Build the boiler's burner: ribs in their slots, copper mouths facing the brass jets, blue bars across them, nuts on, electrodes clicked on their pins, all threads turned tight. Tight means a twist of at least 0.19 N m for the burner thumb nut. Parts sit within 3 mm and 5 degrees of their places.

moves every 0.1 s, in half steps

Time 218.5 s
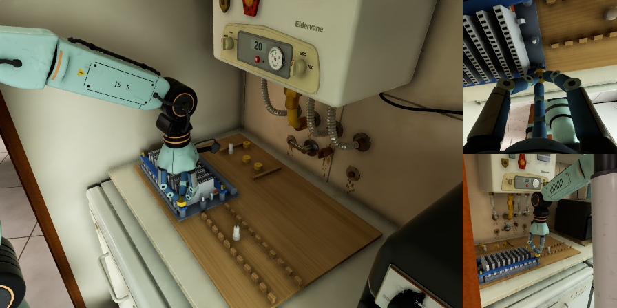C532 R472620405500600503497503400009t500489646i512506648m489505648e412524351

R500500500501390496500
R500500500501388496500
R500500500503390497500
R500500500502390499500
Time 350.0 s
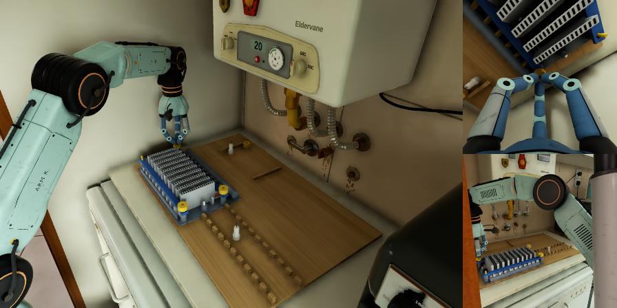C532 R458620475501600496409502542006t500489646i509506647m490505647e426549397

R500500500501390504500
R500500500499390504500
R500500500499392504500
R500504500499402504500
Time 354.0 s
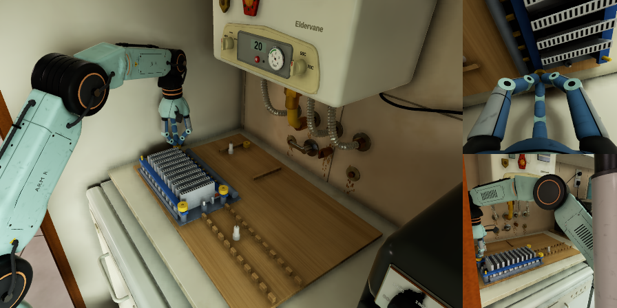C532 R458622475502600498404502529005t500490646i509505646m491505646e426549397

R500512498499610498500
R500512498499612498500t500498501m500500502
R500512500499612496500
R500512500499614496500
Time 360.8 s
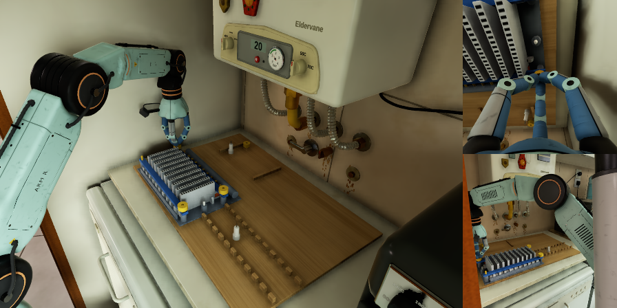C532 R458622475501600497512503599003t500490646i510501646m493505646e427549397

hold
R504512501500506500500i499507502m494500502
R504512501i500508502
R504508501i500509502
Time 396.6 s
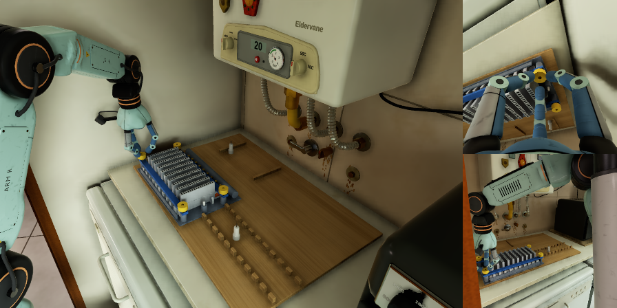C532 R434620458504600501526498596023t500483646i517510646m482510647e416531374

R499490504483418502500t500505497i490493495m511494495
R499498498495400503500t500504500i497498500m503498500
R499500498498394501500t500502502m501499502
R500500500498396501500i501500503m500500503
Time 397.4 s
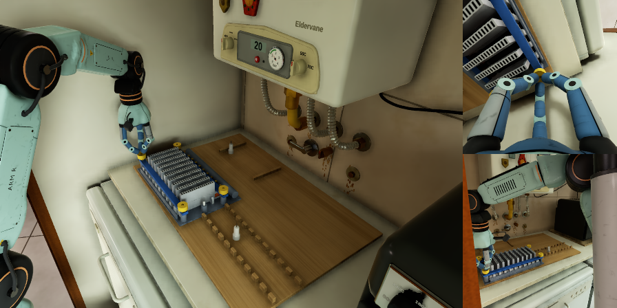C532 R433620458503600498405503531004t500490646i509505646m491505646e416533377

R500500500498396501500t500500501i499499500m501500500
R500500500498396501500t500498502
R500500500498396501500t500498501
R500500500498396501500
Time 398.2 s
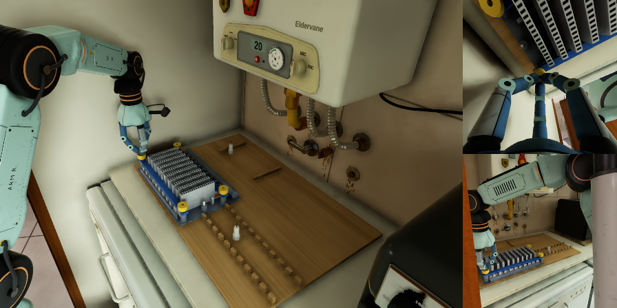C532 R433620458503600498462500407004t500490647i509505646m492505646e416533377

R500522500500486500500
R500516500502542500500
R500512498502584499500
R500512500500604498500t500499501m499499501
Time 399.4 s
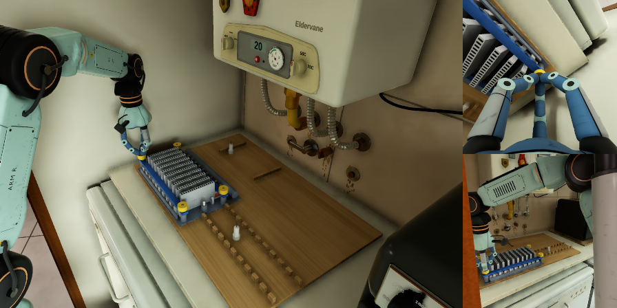C532 R433621458503600498422503563004t500489647i509504646m492505646e416533378

R500512500503608497500i500504501m497500502
R500512500501608496500
R500512500500608498500
R500512500502608499500i501505502m496500502
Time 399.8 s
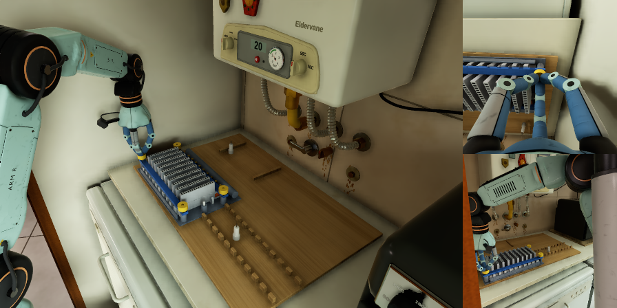C532 R433621458503600498499502600004t500490646i509504646m492505646e416533378

R500512498502600499500
R500512500500566498500
R500512500498526500500t500498501
Rm495500501
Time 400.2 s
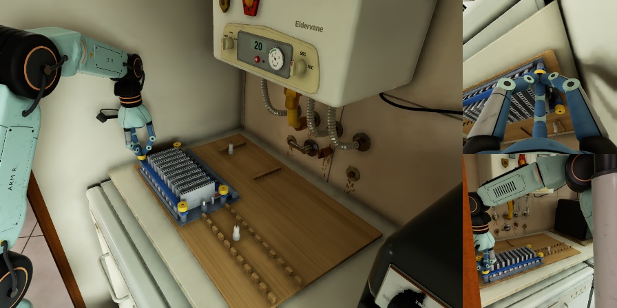C532 R433621458503600498537500593004t500490646i508505646m492506647e416533378

Ri502505502
R500510500
R502500500
R502490500500494500500
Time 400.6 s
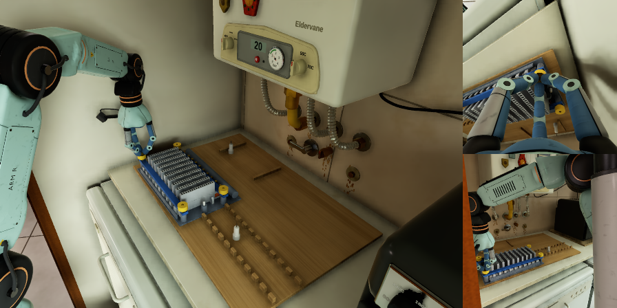C532 R433621458503600498536501593008t500489647i509507647m488505647e416533378

R502490500500458502500m499500501
R500494500498418501500t500501500i500499500m502500500
R500498500498398501500i499497499m503500499
R500500500497394503500m503500499
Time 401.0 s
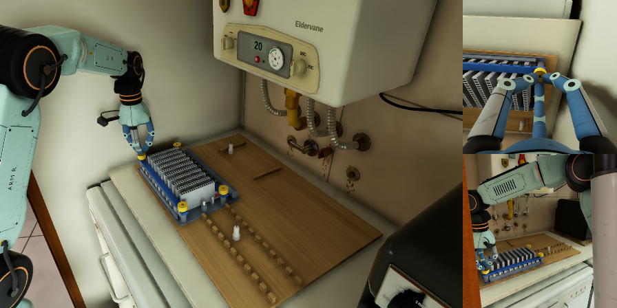C532 R434620458503600498477502597007t500489647i510507647m489505647e416533377

R500500500497394503500i499498499
R500500500498394501500
R500500500498394501500
R500500500497392503500i500499500
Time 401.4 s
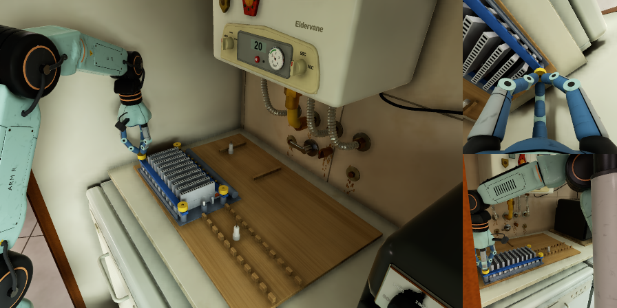C532 R434620458503600498414504552006t500489647i509506647m491505647e416533377

R500500500497394503500
R500500500498396501500
R500500500498396501500
R500500500498394501500
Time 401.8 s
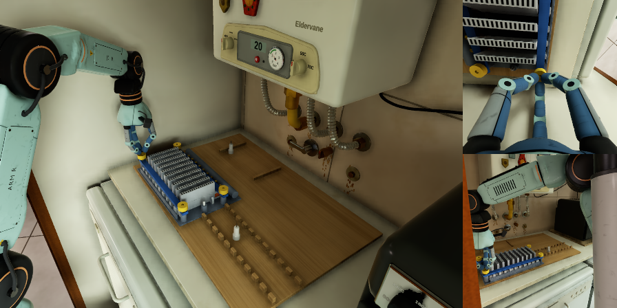C532 R434620458503600498403503476006t500489647i509505647m491505647e416533378

R500500500497394503500
R498500500497394503500
R500502500498394501500
R500502500498400501500
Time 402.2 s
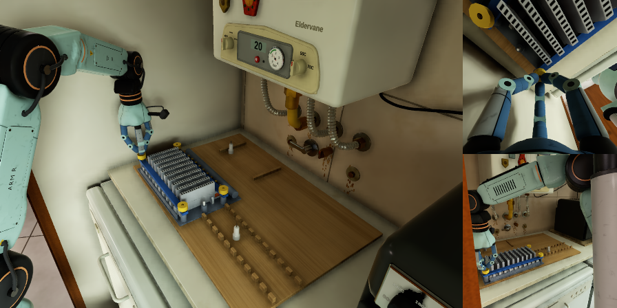C532 R434620458503600498449500414006t500489647i509505647m491505647e416533378

R500512500498438501500
R500522500500486500500
R500516500502540499500
R500512498502584499500t500499500
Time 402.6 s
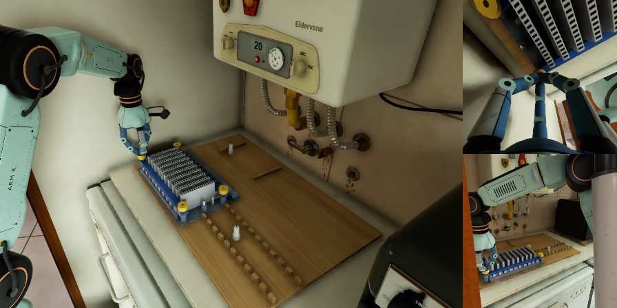C532 R433621458504600499447501415005t500490647i509505647m491506646e416533378

R500512498500604498500
R500512498500608498500
R500512500502608499500
R502512500502608499500i500502500
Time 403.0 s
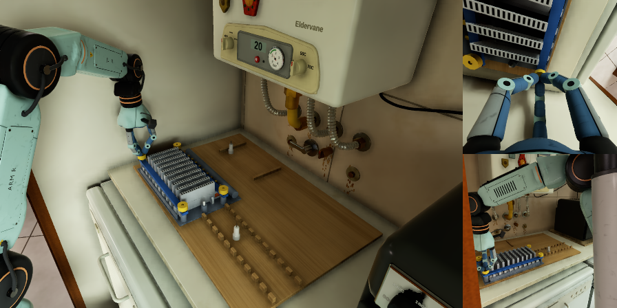C532 R433621458503600499402503478005t500489646i509504646m491505646e416533378

R502512500500608498500
R500512500500608498500
R500512498502608499500
R500510498503608497500i499503501m499500502
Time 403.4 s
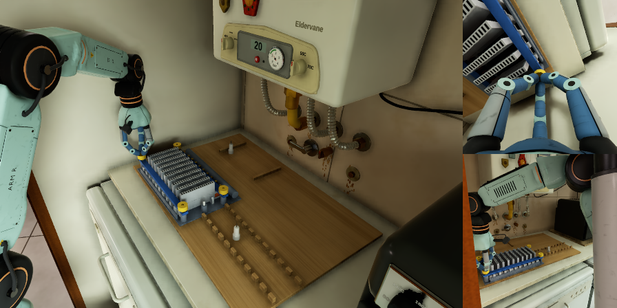C532 R434621458503600499416503554005t500490646i509504646m492506646e416533378

R500510500500610498500m498500502
R500510500500610498500m498499502
R500512500500608498500
R500512500503610497500t500500501m496499502
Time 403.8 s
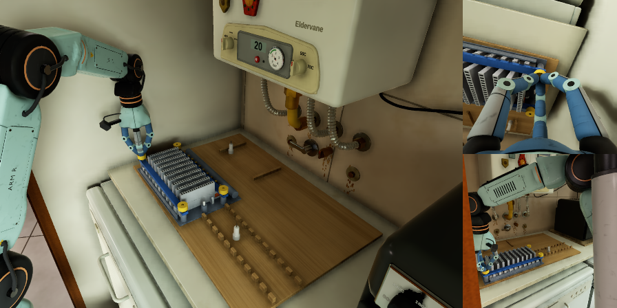C532 R433621458503600498480502598004t500489646i509504646m493506646e416533378

R500512500502608499500i500504502
R500510500500600498500
R502500500500564498500m496499501
R502490500500518500500m495499501
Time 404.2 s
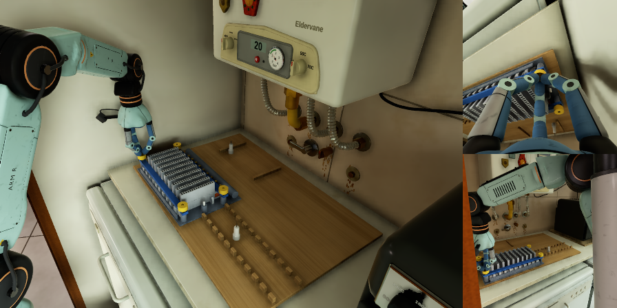C532 R433621458503600498536501593005t500490647i508507647m490505647e416533378

R502490500500462502500t500499500i501503501m497500501
R500496500498418501500i501499499m501500499
R498500500498400501500i501498499
R498500500497394503500m502500499
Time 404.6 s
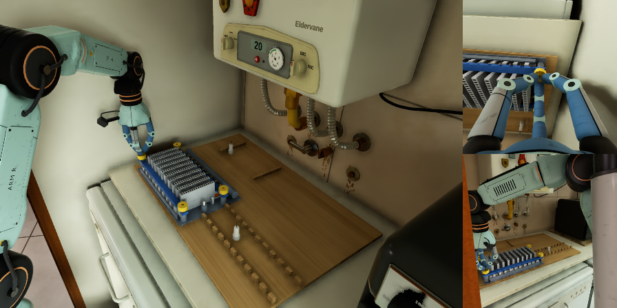C532 R433620458503600498477502597006t500489647i509506647m490505647e416533377

R500498500497394503500i500499500
R502500500498394501500
R500500500498394501500
R500500500498396501500
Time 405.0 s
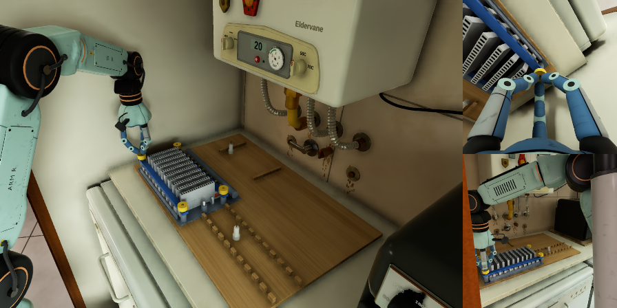C532 R433620458503600498414504552006t500489647i509506647m490505647e416533377

R500500500497394503500
R500500500497394503500
R500500500498394501500
R500500500498392501500
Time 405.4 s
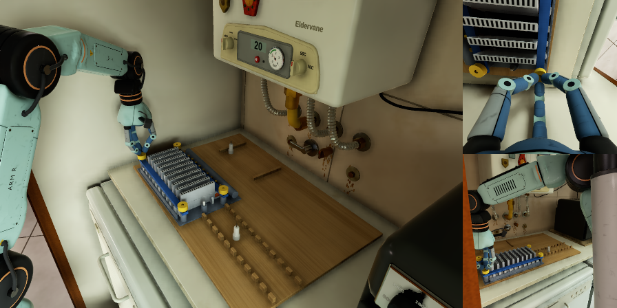C532 R434620458503600498403503475006t500489647i509506647m490505647e416533377

R500500500498396501500
R500500500498396501500
R500500500497394503500
R500500500497400503500
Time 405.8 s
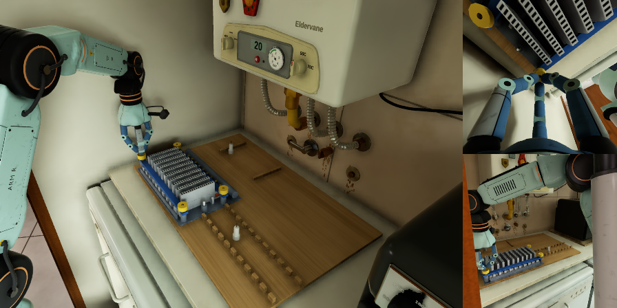C532 R434620458503600498449500414006t500489647i509506647m490505647e416533378

R500502500498438501500
R500500500500478500500
R500500500
hold
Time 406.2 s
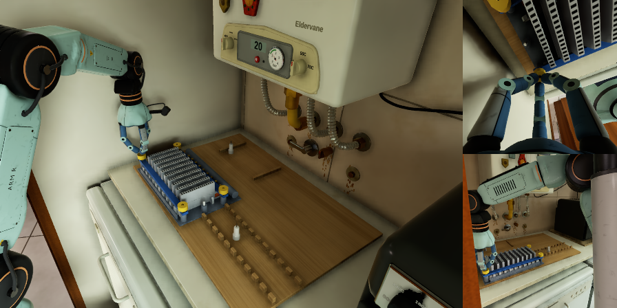C532 R434620458503600498466499406006t500489647i509506647m490505647e416533378

R500502500
R500512500
R500522500500508500500
R500516500500544498500
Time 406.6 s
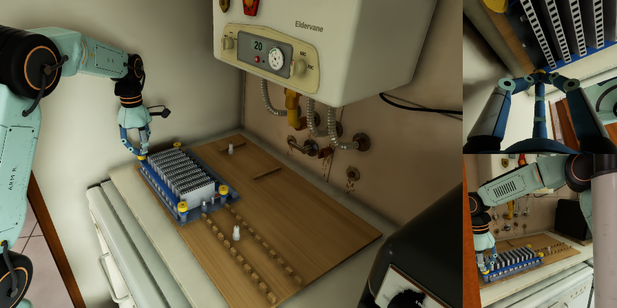C532 R433621458503600499460500409005t500490646i509506647m491505646e416533378

R500512500500584498500
R500512500502602499500
R500512500502606499500
R500512500500606498500m500500501
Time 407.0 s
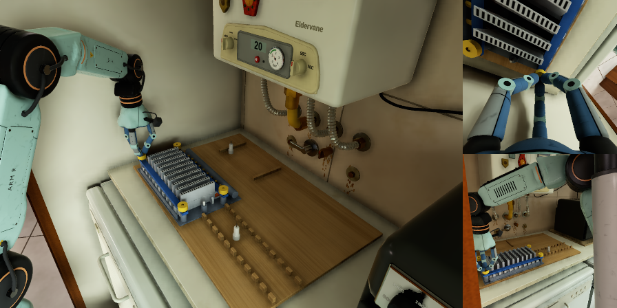C532 R433621458503600499413502451005t500489647i509505647m491505646e416533378

R500512500500608498500
R500512500500608498500
R500512500503608497500m500501501
R502512500503606497500
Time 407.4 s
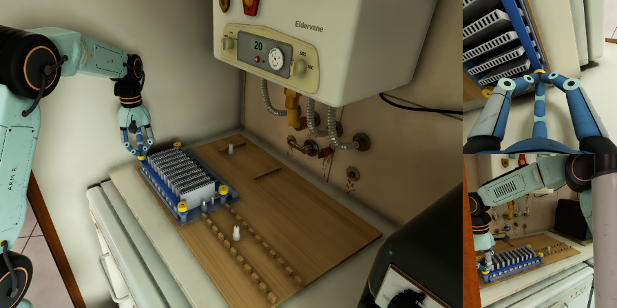C532 R433621458503600499407504537005t500489647i510504646m492505646e416533378

R502512500500606498500
R502512500500608498500
R502512500503608497500m499500501
R500512500503606497500
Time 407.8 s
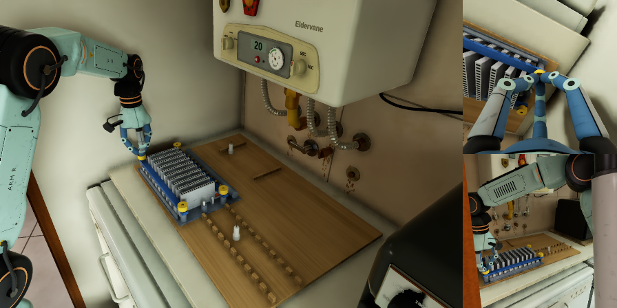C532 R433621458503600499461502592005t500490647i510504646m492506646e416533378

R502512500500608498500i498503501m498500501
R502512500500610498500
R502510500502600499500
R502500499500564498500m498500501
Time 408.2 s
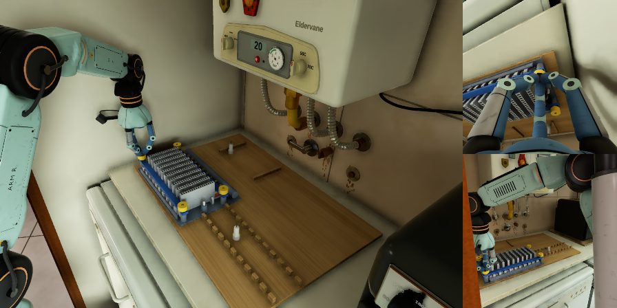C532 R433621458503600499528501596005t500490647i509504646m491506647e416533378

R502490499498516500500
R500490500500462500500i498502500
R500494500500418502500i500499500m500500499
R500498500498398501500m501500499
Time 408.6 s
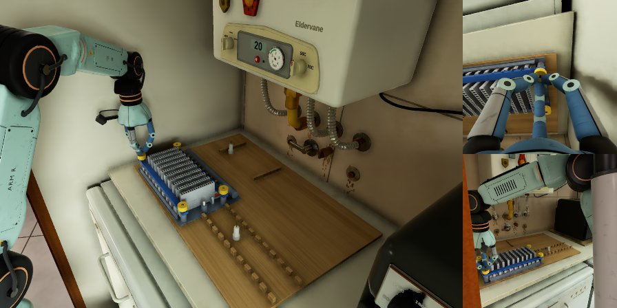C532 R434620458503600498497502600006t500489647i508506647m490505647e416533377

R500500502496394501500
R500502500497392503500
R500502500497394503500i501499499
R500500500498394501500
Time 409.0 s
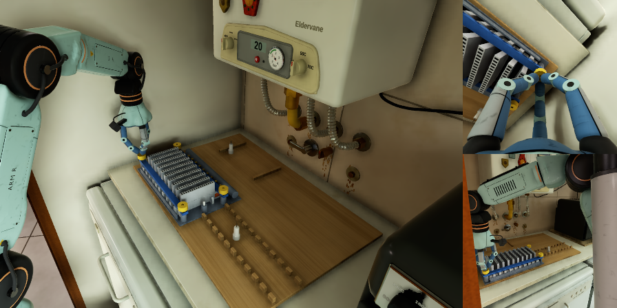C532 R434620458503600498433503575005t500489647i509505647m491505646e416533378

R498500500498394501500
R500500500497396503500
R500500500497396503500
R500500500498394501500
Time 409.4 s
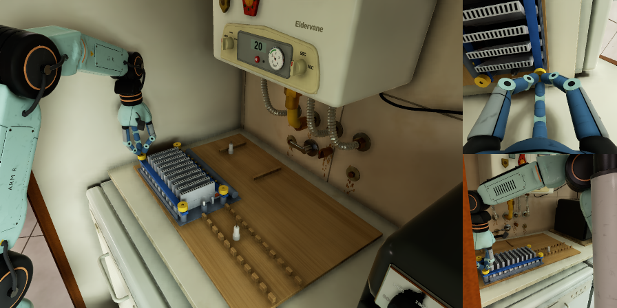C532 R434620458503600498400503505006t500489647i509505646m491505646e416533378

R500500500498394501500
R500500500498394501500
R500500500497396503500
R500500500497396503500
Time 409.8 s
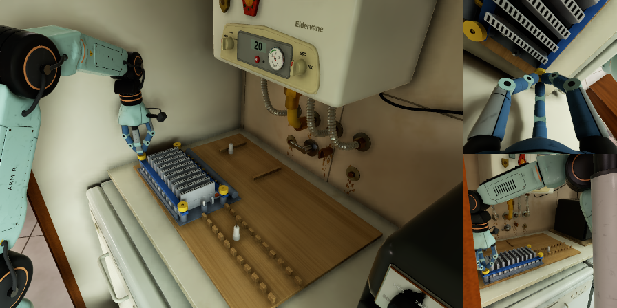C532 R433620458503600498433500426006t500489647i509505646m491506646e416533378

R500502500498400501500
R500512500500436500500
R500520500500484500500
R502516500500542500500
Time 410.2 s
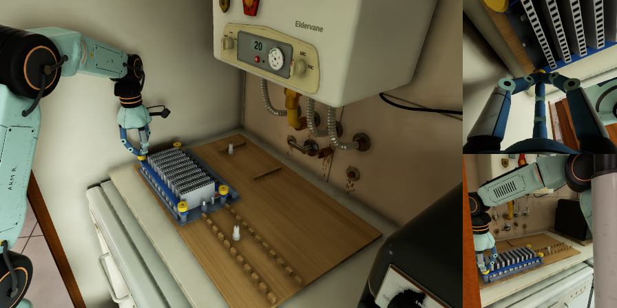C532 R433622458503600499464500407005t500490646i509505646m491506646e416533378

R500512500500584498500
R500512498500602498500
R500512498502610499500
R502512499502610499500m499498501
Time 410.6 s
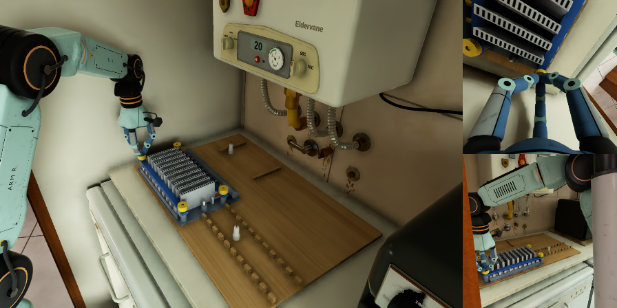C532 R433622458503600499413502450005t500490646i509505646m492506646e416533378

R500512498500610498500
R500512498500608498500i500501501
R500512498500608498500
R500512498500608498500m498498501
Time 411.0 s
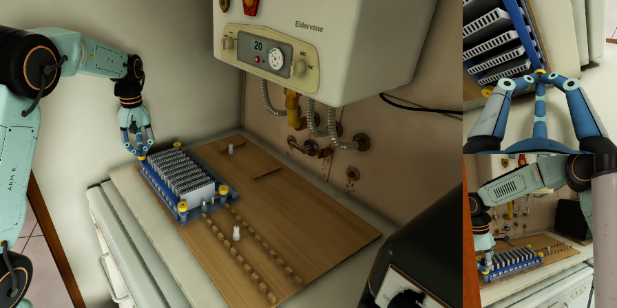C532 R433622458503600499407503537004t500490647i509504646m492506646e416533378

R500512498500608498500
R500512498500608498500
R500512498500608498500
R500512498500610498500i501502502m498498502
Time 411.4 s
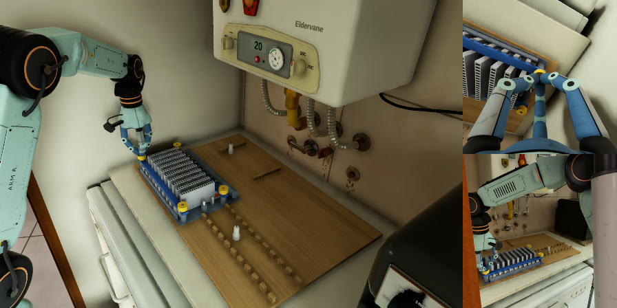C532 R434622458503600499461503592004t500490646i509504646m491506646e416533378

R500512498502608499500i501503502
R500512498502608499500
R500512498500600498500m497498501
R500512500498566500500
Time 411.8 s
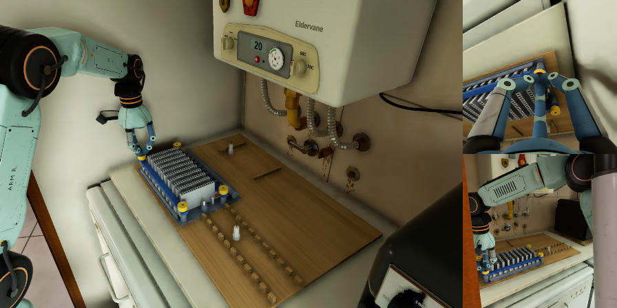C532 R434622458503600499527500596004t500490647i509504646m492506647e416533378

Ri501504501
hold
R499512498500502500500
Rt500499501i502504502m496498501
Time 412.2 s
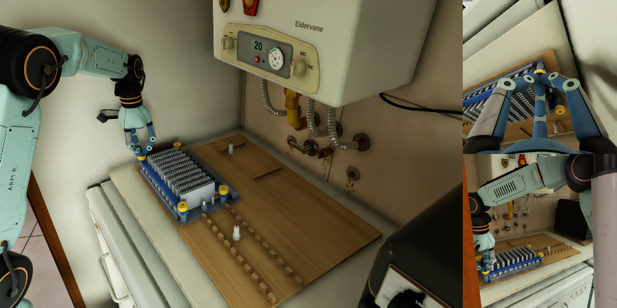C532 R434622458503600499537500593004t500490646i508504646m492506647e416533378

Rt500498501i502504502
R500510500i502504502m496497501
R500500500
R500490500498494500500i503504502
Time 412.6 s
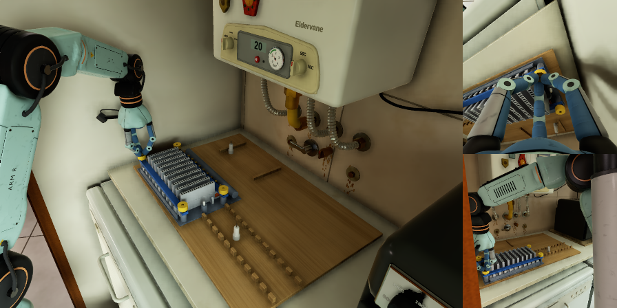C532 R433621458503600498537500593007t500489647i509507647m489503647e416533378

R500490500498458501500t500499500
R500494500498418501500t500501499i500499499m502502499
R500500500498400501500i499497499
R500500500497396503500
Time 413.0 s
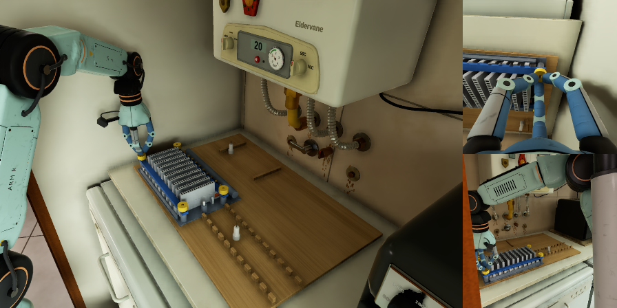C532 R433620458503600498478502597006t500489646i510506647m490505647e416533377

R500500500497394503500m501501500
R500500500497392503500
R500500500498392501500
R500500500498394501500
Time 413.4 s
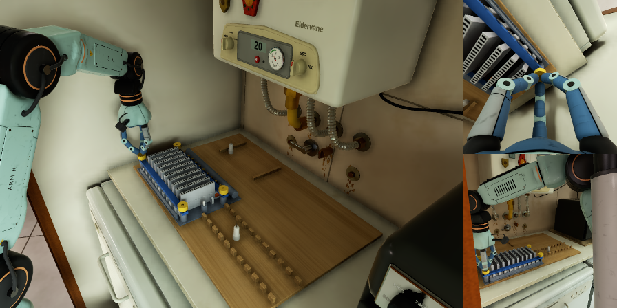C532 R434620458503600498414504552006t500489646i509505647m491505647e416533377

R500500500498396501500
R500500500497394503500
R500500500497392503500
R500500500498394501500
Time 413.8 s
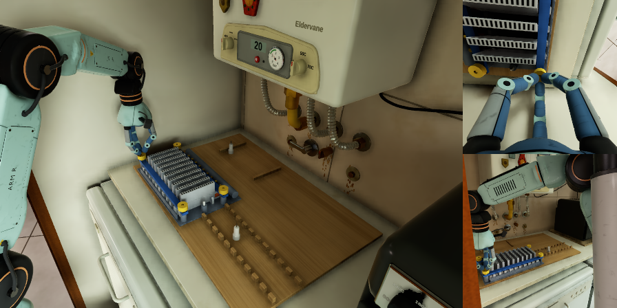C532 R434620458503600498403502475006t500489646i509505647m491505647e416533377

R500500500498394501500
R500500500498394501500
R500502500497396503500
R500502500497402503500
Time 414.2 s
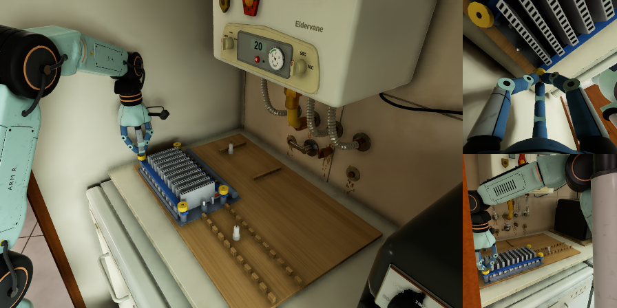C532 R433620458503600498442500419006t500489646i509505647m491505647e416533378

R500512500498440501500
R500520500500486500500
R500516500502540499500
R500512500503584497500
